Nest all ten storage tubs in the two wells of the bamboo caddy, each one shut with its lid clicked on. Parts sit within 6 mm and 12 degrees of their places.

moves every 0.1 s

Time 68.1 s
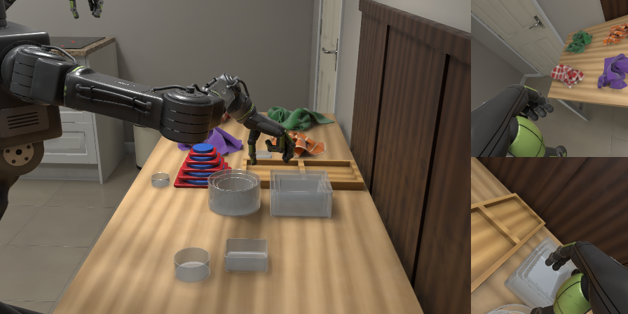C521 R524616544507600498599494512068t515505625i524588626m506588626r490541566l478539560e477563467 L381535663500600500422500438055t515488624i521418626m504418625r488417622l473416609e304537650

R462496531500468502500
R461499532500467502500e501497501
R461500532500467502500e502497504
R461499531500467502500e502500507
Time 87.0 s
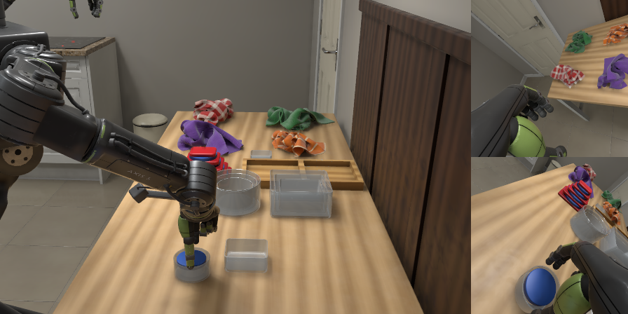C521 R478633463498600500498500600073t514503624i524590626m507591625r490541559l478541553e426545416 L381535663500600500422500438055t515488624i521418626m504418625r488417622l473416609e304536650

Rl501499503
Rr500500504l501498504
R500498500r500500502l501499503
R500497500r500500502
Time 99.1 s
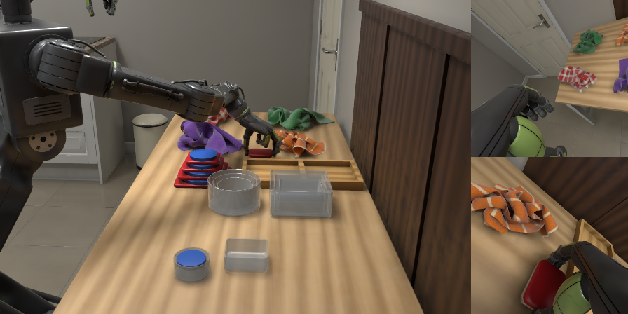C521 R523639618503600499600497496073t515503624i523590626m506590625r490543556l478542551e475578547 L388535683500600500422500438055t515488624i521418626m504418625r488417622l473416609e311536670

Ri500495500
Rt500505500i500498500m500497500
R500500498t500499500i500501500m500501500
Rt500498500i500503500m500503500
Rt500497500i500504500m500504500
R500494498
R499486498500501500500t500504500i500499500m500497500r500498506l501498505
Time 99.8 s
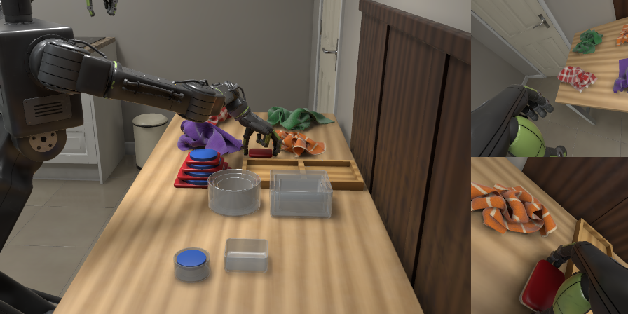C521 R523639618502600499600498496079t515500624i523594626m506594625r490543556l478542551e475578546 L388535684500600500422500438055t515488624i521418626m504418625r488417622l473416609e311536670

R500485498t500513500i500489500m500488500r500497510l501497508
R500489499499501501500t500513500m500488500
R500493499t500511500i500490500m500488500
Rt500504500i500496500m500495500
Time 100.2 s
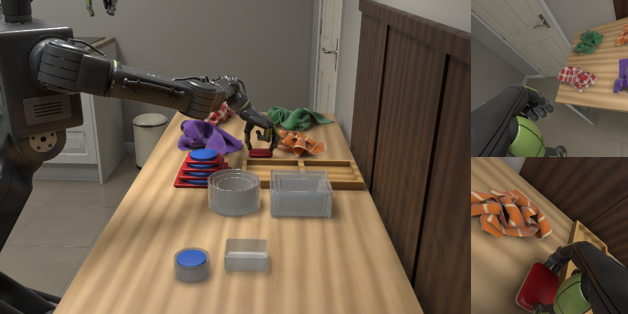C521 R523634618501600498600499494053t515513624i523582626m506580625r490540565l479539559e476576547 L388535683500600500422500438055t515488624i521418626m504418625r488417622l473416609e311536670

Rt500503500i500496500m500496500
Rt500499500i500500499m500499500
Rt500508499i500496499m500495499r500500499l500500499
Rt500501500i500499500m500499500r500500501l500500501
R499499499t500509499i500495500m500496499r500500499l500500499
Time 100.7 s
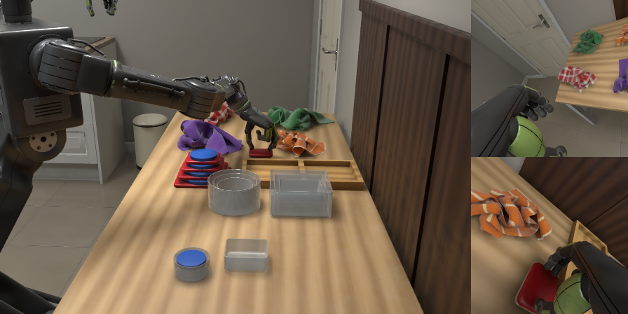C521 R523634618501600498600499494044t515518624i523579625m506576625r490540565l479539559e476576546 L388535683500600500422500438055t515488624i521418626m504418625r488417622l473416609e311536670

Rt500498501i500499501m500502501r500500501l500500501
R498500499i500499500
R497503499e499500501
R497507499t500498500m500501500e499500502
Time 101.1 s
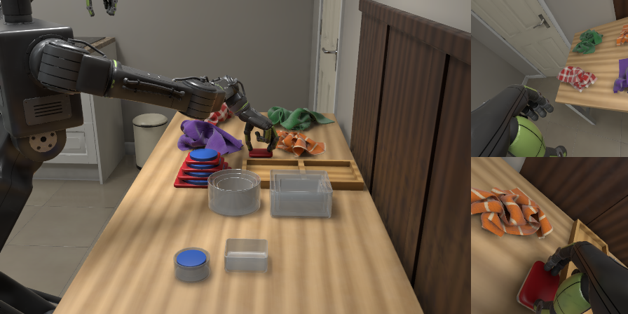C521 R522635618501600498600498494045t515517625i523577625m506577626r490540566l478539560e476576547 L388535683500600500422500438055t515488624i521418626m504418625r488417622l473416609e311536670

R499510499
R499517498
R498523498t501499500
R498526498i501501500
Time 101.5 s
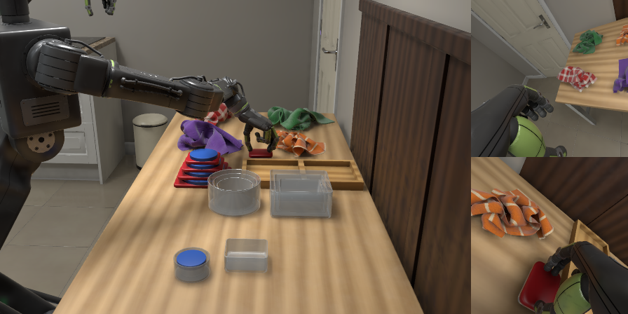C521 R523636618503600499600497494046t514516624i523577625m506577625r490540566l478539560e475576548 L387535683500600500422501438055t515488624i521418626m504418625r488417622l473416609e312536670

R498528497m501501501
R503502501500500500500t502499501i501502501m501502501
hold
hold
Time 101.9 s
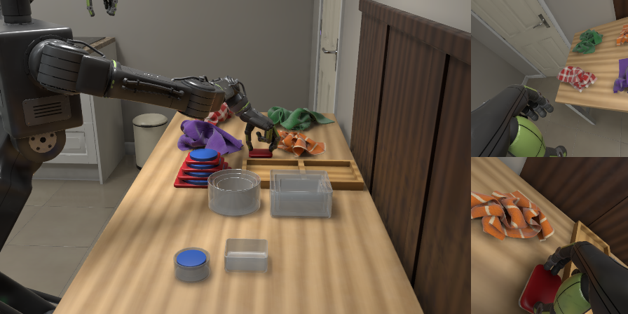C521 R524635619502600500600498494050t513513624i524579626m507579625r490540566l478539560e475576548 L389535684500600500422500438055t515488624i521418626m504418625r488417622l473416609e312536670

hold
Rt503502500
R498502497t503502500m499499500
R498501497499500500500t501502500i500499500
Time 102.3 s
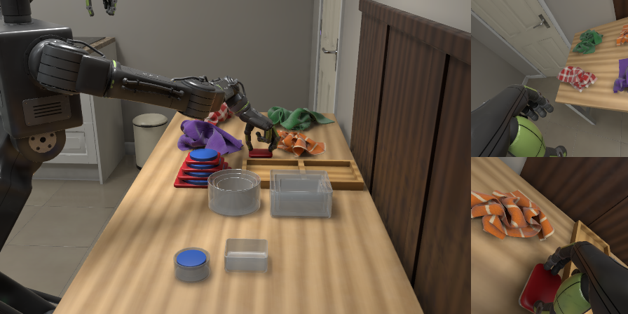C521 R523635619502600500600498494049t515515624i524579626m507579625r490540566l478539560e475576547 L388535683500600500422500438055t515488624i521418626m504418625r488417622l473416609e311536670

R496499495498500500500t501501500
R494497495
R496495496
R499494498t499489500i500510500m500510500
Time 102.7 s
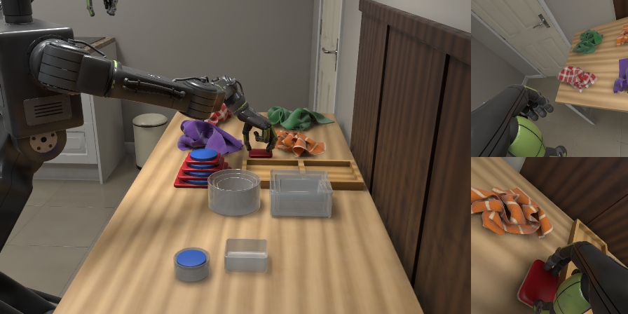C521 R522635618502600498600498494047t516516624i524578626m506578625r490540566l478539560e476576546 L388535684500600500422500438055t515488624i521418626m504418625r488417622l473416609e311536670

R502495499t499480500i500519500m500519500
R503498499
Ri500510499
hold
